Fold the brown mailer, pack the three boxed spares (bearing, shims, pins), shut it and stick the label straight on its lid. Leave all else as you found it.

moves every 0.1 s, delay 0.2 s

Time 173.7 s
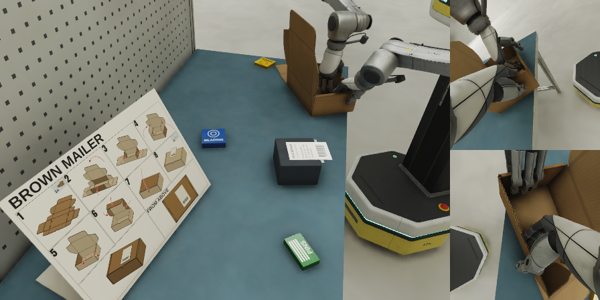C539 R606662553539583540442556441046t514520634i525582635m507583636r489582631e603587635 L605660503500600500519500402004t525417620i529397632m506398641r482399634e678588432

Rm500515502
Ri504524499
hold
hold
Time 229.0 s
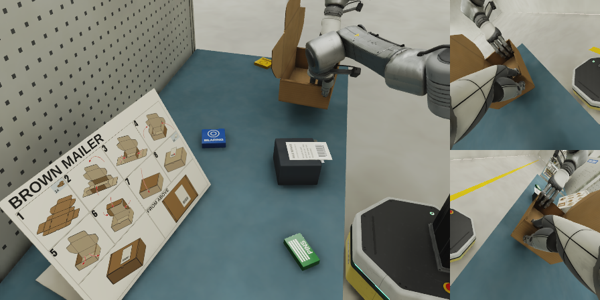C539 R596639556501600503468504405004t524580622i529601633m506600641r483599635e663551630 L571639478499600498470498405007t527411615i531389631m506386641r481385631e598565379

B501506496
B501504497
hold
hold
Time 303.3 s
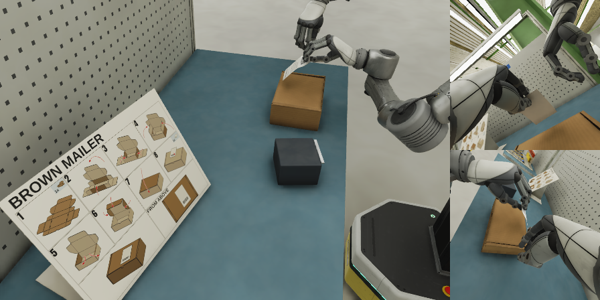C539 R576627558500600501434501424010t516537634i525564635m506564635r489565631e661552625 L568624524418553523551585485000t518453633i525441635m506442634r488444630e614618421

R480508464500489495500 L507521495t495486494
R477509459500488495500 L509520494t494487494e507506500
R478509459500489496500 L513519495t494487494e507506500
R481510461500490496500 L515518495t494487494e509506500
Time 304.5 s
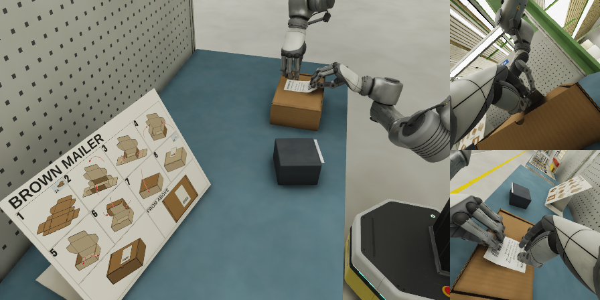C539 R561639526511599502456506410010t516537634i525564635m506564635r489565631e632562599 L577645521418553523551585485000t518453633i525442635m507442635r488444630e623624419

R501500499 Lt494483492i498511495m499508496r500501500
R500508498 L502498500500498500500t495478490i497514494m499509496r500502499
R500517496 Lt495477489m499509495
R500521496 L502499500500498500500t495477489
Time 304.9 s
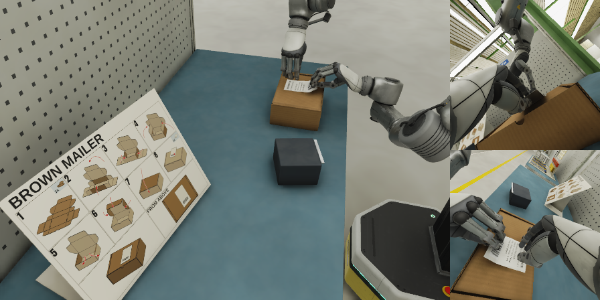C539 R561639526511599501456506410010t516537634i525564635m506564635r489565631e632562599 L577645521418553523551585485000t518453633i525442635m506442635r488445630e623624419

R501518498 L501499500t495477489i498514494
R501510499 Lt494478489
L501498500t494478490m500510495
Ri500501501 L500495500t494478490
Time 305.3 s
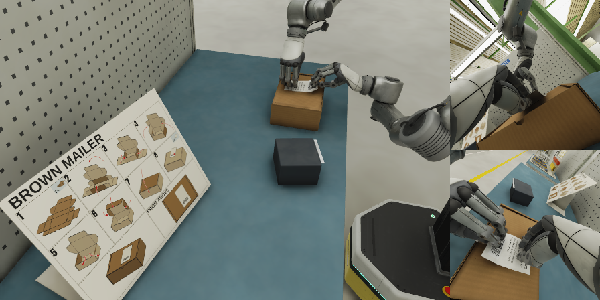C539 R560646525510599501456506410009t516537634i525563635m506562633r489565631e631567596 L577645521418553521551585487000t518453633i525442635m506442635r488445630e624625421

Ri500502501m500503503 L499492500t496483493i497510496m500507496
Rm500504503 L499493500t498494498i499503499m500503499
Rm500505504 Lt500500499i500499500m499500500r500499500
Ri501503501 Lt500501500m499499500
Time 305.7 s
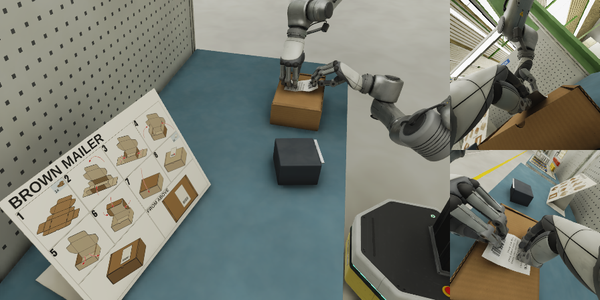C539 R560646525510600501456505410008t516537634i525562635m506561633r489565631e631567596 L577643521418553521551585487000t518453633i525442635m506442635r488446629e624624421

Ri501504501m501506504 Li500499500r500498500
Rm501507504 Lt500501500i500499500m500498500r500498500
R502505502501500499500i500504502 Lt500502500i500497500m500497500r500496500
R503505501m500508505 Lt499508500i500493500m501493500r500490501
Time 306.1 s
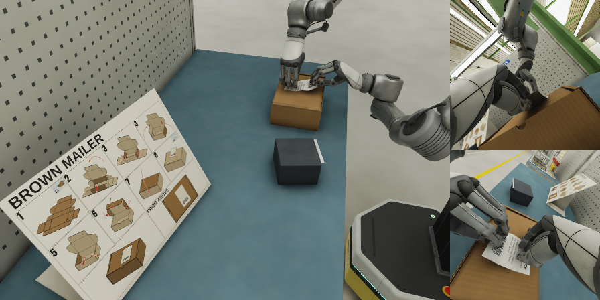C539 R560646525510600501456505410009t516537634i525563635m507561634r489565631e631567596 L577643521418553521551585487000t518455633i525441635m505440635r488444629e624624421

Rm500508505 Lt498511500r500490502
Ri500504501m500508505 Lt498512500
Rm500509505 Lt498509501i500498501r500497501
R502506501
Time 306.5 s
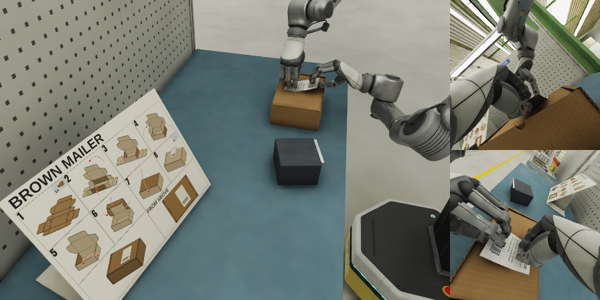C539 R560646525510600501456505410009t516537634i525563636m506562635r489565631e631567596 L577643521418553521551585487014t516464633i525434635m506434635r488435631e624624421

Rm500510505 Lr500499500
Ri501503500
Rm500511505 Lt500499500
Lt500498500
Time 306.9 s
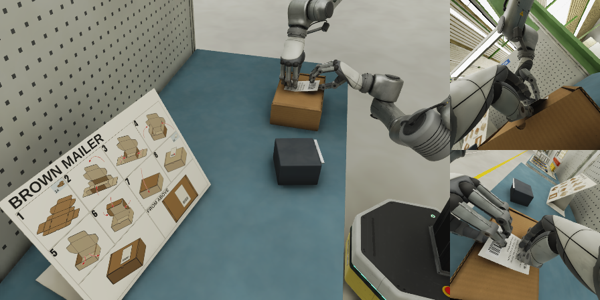C539 R560646525510600501456505410010t516537634i524564636m506562635r489565631e631567596 L577643521418553521551585487021t515471634i525433636m506433635r488433631e624624421

Rm500512505 Lt500497500
Lt500497500
Ri501500500m501513505 L501498500t500497500
Ri500499500 L504496499
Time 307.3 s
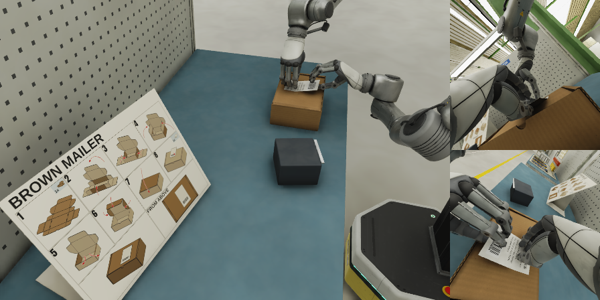C539 R560646525510600501456506410011t516537634i525566636m506562635r489565631e631567596 L577643521418553521551585487019t515469634i525433636m506433635r488432631e624624421

L509494497i500499499m500499500r500499500
Rm500514506 L517492495
L526490492t500500499i500498500m500498501r500498500
Rm500515506 L533486490t500501499i500497500m500497500r500498500e509505493
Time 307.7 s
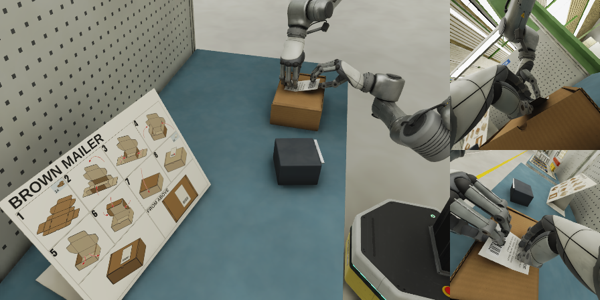C539 R560646525510600501456505410010t516537634i525565635m507562634r489565631e632567596 L578642520418553521551585487018t516467635i525433635m506433635r488432631e624624420

R503504501i500501500m500515506 L535483488i500498500m500498500e509505491
R504498500i499500500 L530481484t499505500i500496500m500496500r500496500e508504488
R507493498i500499500 L526479478t499503500i500498500m500498500r500498500e508502483
R513491495 L522478471t499507500i500495500m500495500r500495500e506499477
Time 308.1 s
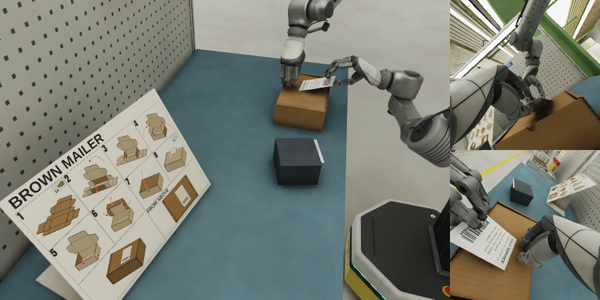C539 R560646525509600502456506410011t516537634i525565635m506565635r489565631e632567597 L590637516418553521551585487022t515468634i525430635m506430635r488430631e627626417

R517493494m501506502 L519477465t499504500i500498500m500498500r500498500e504497472
R519498493m500494498e504499505 L519477462t499507499i500495500m500495500r500495500e504496469
R517505494m500489496 L516481468t499508499i500494500m500494500r500494500
R511511497m500489496 L508489482t499508499
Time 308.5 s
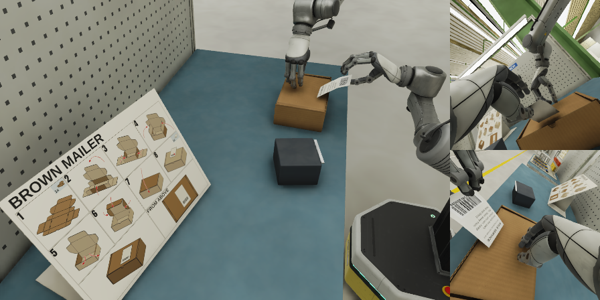C539 R565644524510599502456506410017t516537634i525564636m507577640r489565631e633565599 L599628505418553522551585487032t514475634i525426635m506426635r488425631e630626408

R505512499 L502496494
R503508501 Lt500502500
R504504502m500499501 Lt500500501
R505497502 Lt500499501
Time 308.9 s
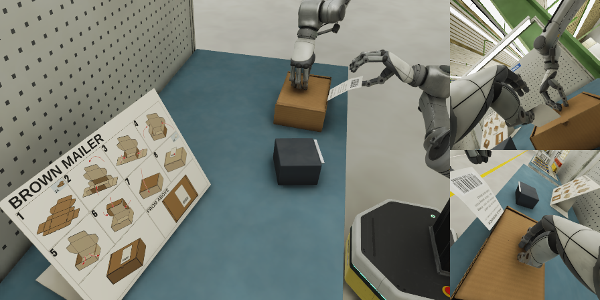C539 R568646522510600501456506410010t516537634i525564635m507564634r489565631e634566600 L602624498418553521551585487046t513483633i525420635m506420635r488420631e631625401

R508492500 Lt500498501
R513489497 Lt500497500
R517491495m500501500
R518498495 Lt500498500
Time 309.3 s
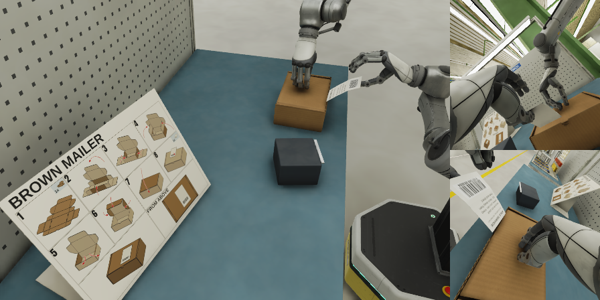C539 R570645522510599502456506410010t516537634i525564635m507564636r489565631e635566601 L602625498418553521551585487045t513482634i525420635m506420635r488420631e631625401

R515506495 Lt500498500
R510512497
R505512498
R503507499 Lt500499500
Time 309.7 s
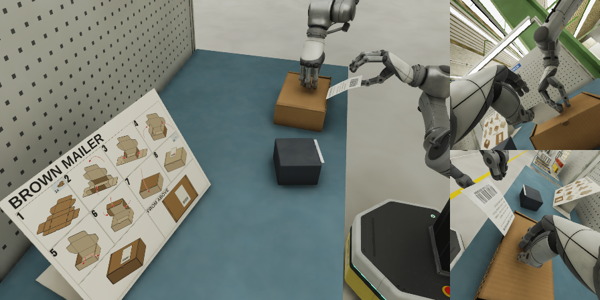C539 R576645520510599502456506410011t516537634i525564635m507564636r489565631e637566604 L602625498418553521551585487043t514479634i525420635m506420635r488420631e631625401

hold
hold
R503503502i500502501
R503494504m500503503
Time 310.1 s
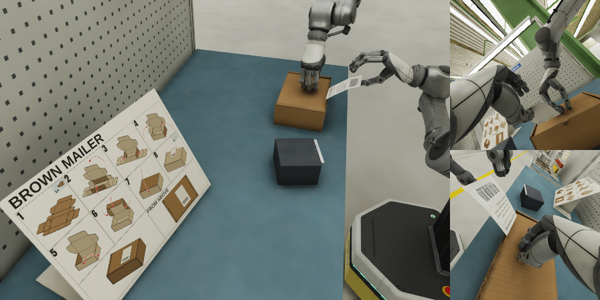C539 R576647520510600501456506410009t516537634i525563635m506562634r489565631e638568604 L602625498418553521551585487042t514478634i525420635m506420635r488420631e631625401

R503483508m500503503 L498498502i500501500m500502500r500502500
R501475519500501500500 L486494509499499500500t500498500i499501500m500501500r500504500
R501474531500502500500i500500499m500500499e511478517 L474491518t500492499i499504500m500502500r500505500e484495517
R501477541500502499500m500499499 L468491524499498499500t501483497i499509499m500504499e481494523
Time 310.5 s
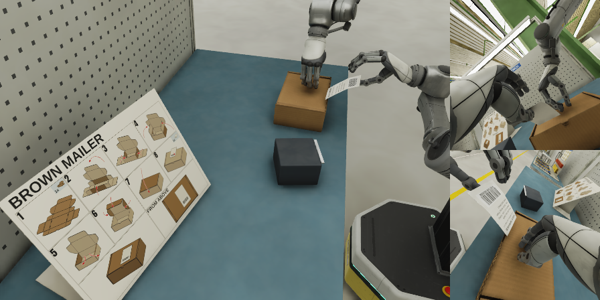C539 R577643522510599502456506410011t516537634i525565636m507565637r489565631e638566605 L601625499418553521551585487041t514478634i525420635m506421635r488420631e631625401

R500481546500502499500m500499499 L467493528t501482495i499509498m500505498e483495526
R501486548 L470497530499498499500t501480494i499511497m500506498e486497529
R501489545 L473500532t500488496i500506498e488498532
R501492529 L474502534499498500500t499492498i500504499e490497534
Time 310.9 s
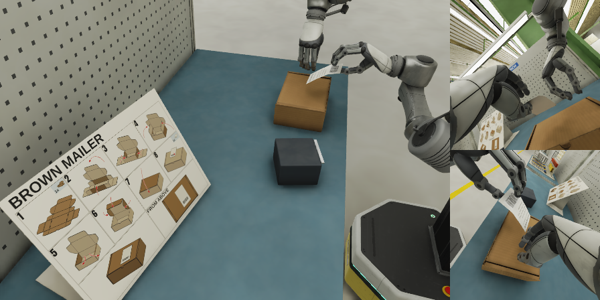C539 R576635539511599501453506412011t516537634i525564635m507565636r489565631e645557614 L587622509418554518552584487018t517461631i524430634m506425634r488425631e625623409

R501496511 L476503533t498495498i500502499e492496533
L485502521500499499500t499492497i499508498m500507499r500501500e495497521
Lt499494498i500507499r500505500
Lt498497500i500505500r500508500
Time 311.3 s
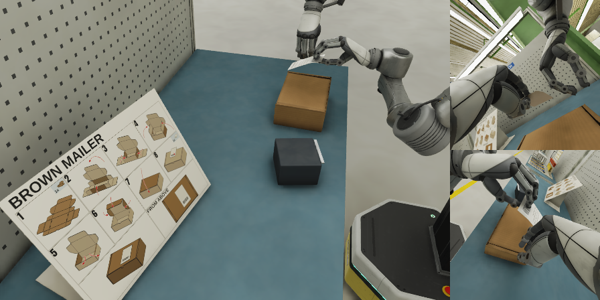C539 R576633550511599501453506412011t516537634i525565635m507564636r489565631e650553618 L576624522417554515553584487003t519451627i524435632m506428633r488425631e620622423

Lt498499501m500503500r500509500
L501498499t498502502i500501500m500501501
Lt498505503i500500501m500500502r500504500
Lt498507503i500498501r500503500
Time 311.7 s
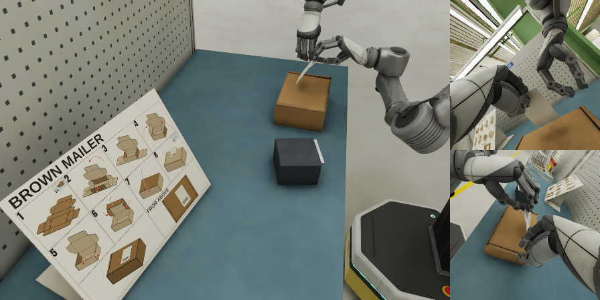C539 R576633549511599501453506412011t516537634i525565635m507564636r489565631e650553618 L576624522418555515554583487000t519450628i524438633m506435633r488433631e620622425

R500499498 Lt498508503m500500501
Lt498506502i501498501m500501500r500503500
Lt499505502
Lt499504501i500499501
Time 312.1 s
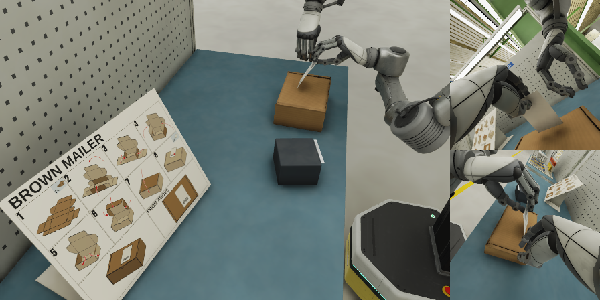C539 R576633549511599501453506412011t516537634i525565635m507564636r489565631e650554618 L576624523418555515554583487006t517458632i524436634m506434635r488437631e620622425

Li500499501m500499501
Lt499508501i500495501m500495501r500491500
Lt498509501
Lt499508501m500497500
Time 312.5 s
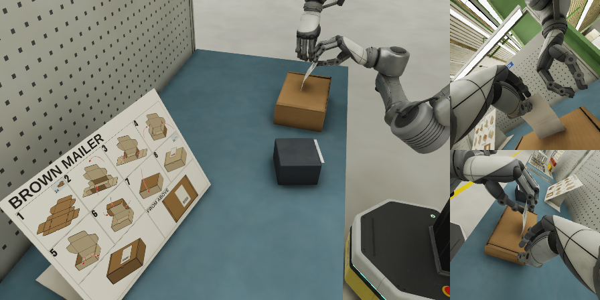C539 R576633549511599501453506412011t516537634i525565635m507564636r489565631e650554618 L576624523418555515554583487012t516463633i525435635m506434635r488439631e620622425

Lt499505501
hold
Lt500501500
Lt500499500
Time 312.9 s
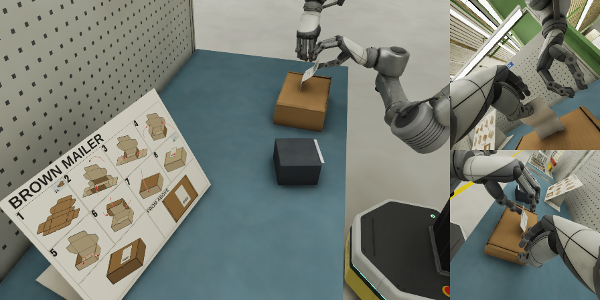C539 R576633549511599501453506412011t516537634i525565635m507564636r489565631e650554618 L576624523418555515554583487025t515472635i525430636m506431635r488430631e620622425

Lt500498500
Lt500498500
Lt500498500
Lt500498499
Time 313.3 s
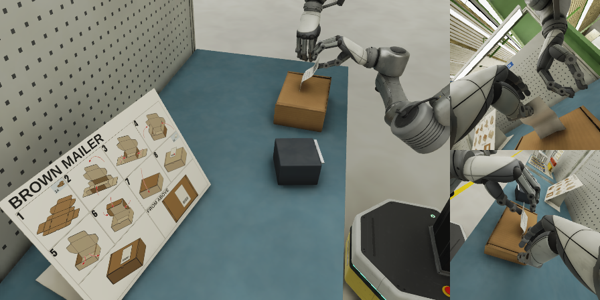C539 R576633549511599501453506412011t516537634i525565635m507564636r489565631e650554618 L576624523418555515554583487024t515471635i525430636m506431635r488430631e620622425

Lt500498499
hold
Lt500499500
hold
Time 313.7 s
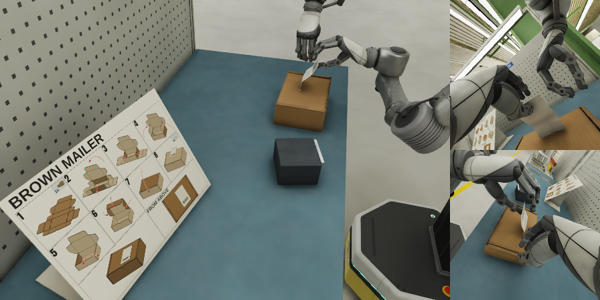C539 R576633549511599501453506412011t516537634i525565635m507564636r489565631e650554618 L576624523418555515554583487022t515468634i525430636m506431635r488430631e620622425

hold
Lt500501500i500504500m500504500r500504500
Li500506500m500505500r500505500
Lm500505500r500505500
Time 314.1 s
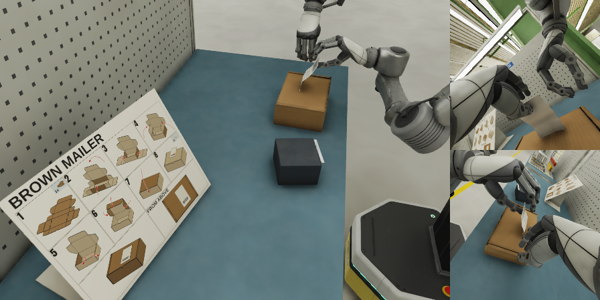C539 R576633549511599501453506412011t516537634i525565635m507564636r489565631e650554618 L576624523418555515554583487021t516468634i525430636m506431635r488430631e620622425

Lt500501500i500506500m500505500r500505500
Li500506500m500505500r500505500
Li500506500m500505500r500505500
Li500506499m500506499r500506500
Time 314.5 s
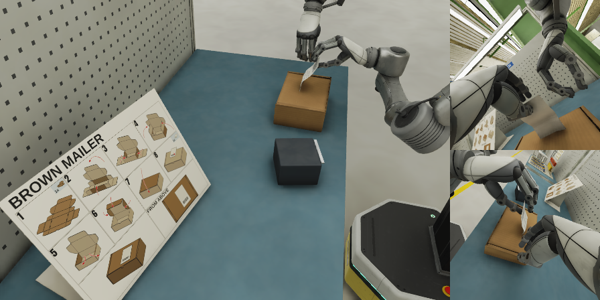C539 R576633549511599501453506412011t516537634i525565635m507564636r489565631e650554618 L576624523418555515554583487015t515469634i525438636m506437636r488437632e620622425

Lm500506499r500506500
Lt500496499m500500499r500506500
Lt501492499i499502499m500499500
Lt501493499m500498500
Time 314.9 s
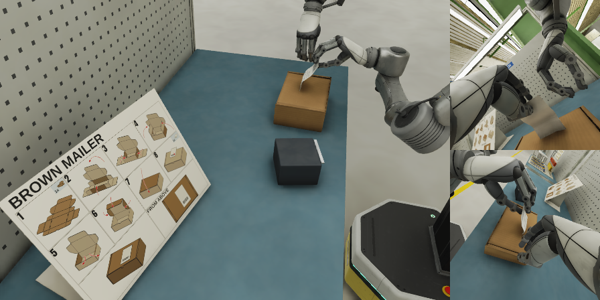C539 R576633549511599501453506412011t516537634i525565635m507564636r489565631e650554618 L576624523418555515554583487008t515469634i525444635m506444635r488444632e620622425

Lt500494499i499503499m500501500r500502500
Lm500502500r500502500
Lt500497500i500502500
L500495499500501501500t500496499i500503499m500502499
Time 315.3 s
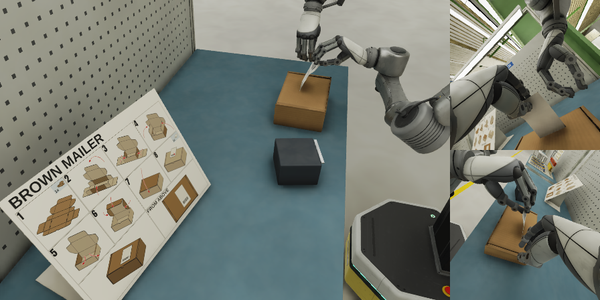C539 R576633549511599501453506412011t516537634i525565635m507564636r489565631e650554618 L576624523418555515554583487001t517462633i524447634m506443635r488447632e620622425

L497490499501502501500t500495499i500504499m500503499
L495487499502503501500t500493498i499505499m500503499
L494486499502503501500t500493498
L496488499502503502500t500492498i499505499
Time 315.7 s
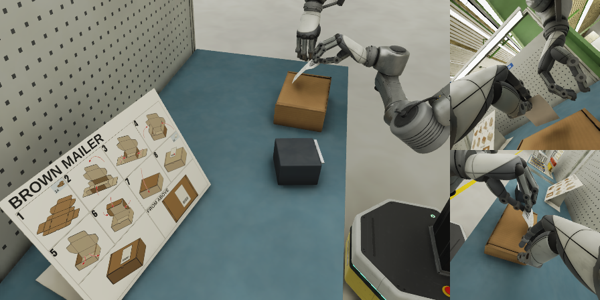C539 R576633549511599501453506412011t516537634i525565635m507564636r489565631e650554618 L575622523418554517553584487000t517460633i525448634m506445634r488448632e619621424

Lt500491498i499505498m500503500
Lt500491498i499506498
Lt501490497m500504499
Lt501489496
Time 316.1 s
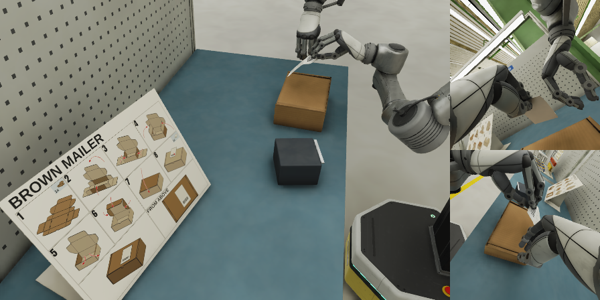C539 R576633549511599501453506412011t516537634i525565635m507564636r489565631e650554618 L573618523417553521551585487000t517461634i524450634m507445635r488448632e617620422

L502504499t501490497
L503514498t501490497
L505521496e506504497
R501498499 L505524496e506504497
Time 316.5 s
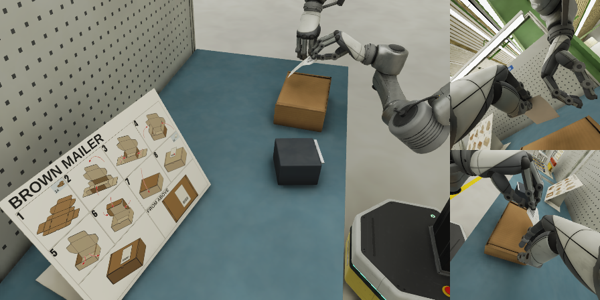C539 R576633549511599501453506412011t516537634i525565635m507564636r489565631e650554618 L574620523417552521551585487000t517460634i525449635m507446636r488448632e617620422

R498499491 L506523496e507505498
R492501477 L508523496e509506499
R487503465 L509522496e509506499
R485504460 L510522495e509506499
